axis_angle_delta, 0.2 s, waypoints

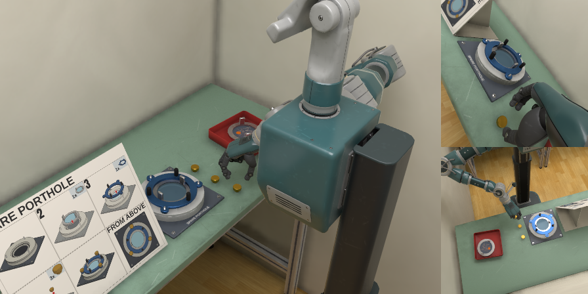R 361 -186 62, 1 0 -100, 89 45 1, 40, tips 15 19 124, 23 74 125, 6 74 125, -10 40 66, -21 39 59. Base. Camera -365 871 1112, 48 -64 -60, -78 -62 3

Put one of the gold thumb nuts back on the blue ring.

position: 0.0 -0.2 -1.3; gripper: 4.0; thumb: 0.0 0.1 0.0; index: 0.0 0.0 0.0; middle: 0.0 0.0 0.0; ring: 0.0 0.0 0.0; little: 0.0 0.0 0.0
